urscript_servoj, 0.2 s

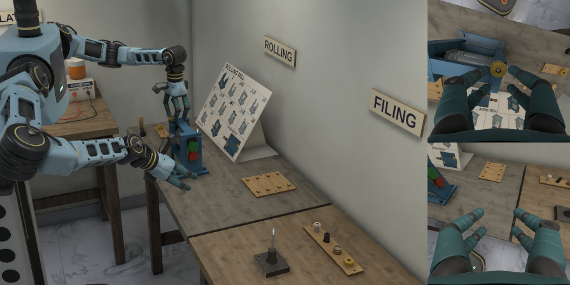R joints 25 82 -56 130 28 -28 135, 461 -217 977, 66 38 -64, 50 -87 0, 47, tips 19 -31 131, 19 32 131, -19 31 131, -19 -31 131. L joints 51 48 -53 103 -113 100 160, 470 232 986, 0 0 -100, -43 90 0, 30, tips 19 23 131, 19 -23 131, -19 -22 131, -19 23 131. Torso joints 789. Base. Camera 386 -1447 1681, 12 89 -44, 99 -13 0
servoj([0.4291, 1.4262, -0.9851, 2.2710, 0.4877, -0.4853, 2.3530]) # right
rq_move(148) # right
set_thumb([0.019, -0.031, 0.131]) # right
set_index([0.019, 0.032, 0.131]) # right
set_middle([-0.019, 0.031, 0.131]) # right
set_ring([-0.019, -0.031, 0.131]) # right
servoj([0.8852, 0.8461, -0.9322, 1.8046, -1.9782, 1.7433, 2.7978]) # left
rq_move(187) # left
set_thumb([0.019, 0.023, 0.131]) # left
set_index([0.019, -0.023, 0.131]) # left
set_middle([-0.019, -0.022, 0.131]) # left
set_ring([-0.019, 0.023, 0.131]) # left
set_torso([0.789])
set_base([0.000, 0.000, 0.0000])

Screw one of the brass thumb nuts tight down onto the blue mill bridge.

set_thumb([0.019, -0.032, 0.131]) # right
servoj([0.8852, 0.8460, -0.9327, 1.8014, -1.9785, 1.7415, 2.7928]) # left
rq_move(209) # left
set_thumb([0.019, 0.017, 0.131]) # left
set_index([0.019, -0.018, 0.131]) # left
set_middle([-0.019, -0.018, 0.132]) # left
set_ring([-0.019, 0.016, 0.132]) # left
set_base([0.000, 0.000, -0.0002])
